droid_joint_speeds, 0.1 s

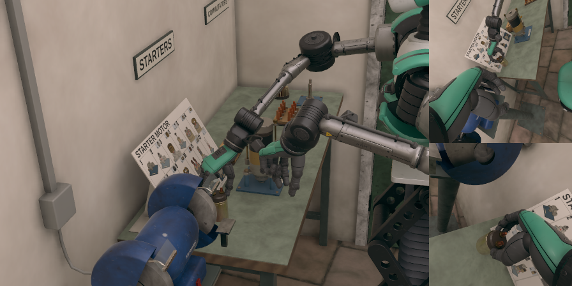R joints 84 9 -108 76 59 -40 48, 518 115 139, 0 0 -100, 79 62 0, 38, tips 15 21 124, 25 74 125, 6 75 126, -10 41 57, -22 41 52. L joints 101 120 -89 130 117 -72 -41, 274 371 343, 0 -1 -100, -64 77 -1, 24, tips 15 -27 124, 23 -67 125, 6 -66 125, -10 -41 66, -21 -39 60. Torso joints 391. Base. Camera 74 1404 956, 29 -85 -44, -95 -30 -5

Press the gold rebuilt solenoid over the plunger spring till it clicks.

[0.38, 0.55, 0.16, 0.74, 0.06, -0.37, 0.19, 0.76, 0.000, 0.000, 0.000, 0.000, 0.000, 0.000, 0.000, 0.000, 0.000, -0.003, 0.013, -0.009, 0.000, 0.000, 0.000, 0.01, -0.01, 0.02, -0.01, 0.01, -0.01, 0.01, 0.74, 0.000, 0.000, 0.000, 0.000, 0.000, 0.000, 0.000, 0.000, 0.000, 0.000, 0.000, 0.000, 0.000, 0.000, 0.000, -0.006, 0.000, 0.000, 0.00]
